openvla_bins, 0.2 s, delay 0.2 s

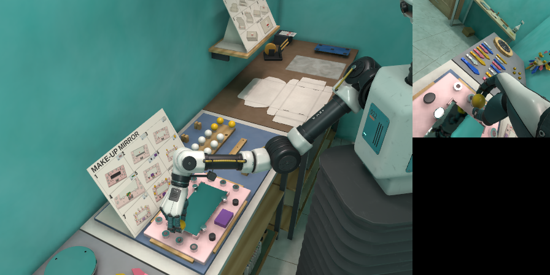R -87 288 1154, 4 80 59, -37 56 -74, 29, tips 15 24 124, 24 67 125, 6 67 125, -10 43 56, -22 41 51. Base. Camera 1024, -3 -80 -60

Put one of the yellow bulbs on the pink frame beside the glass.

127 131 128 127 126 128 37 128 128 128 128 128 128 128 128 128 128 128 128 128 128 128 128 128 128
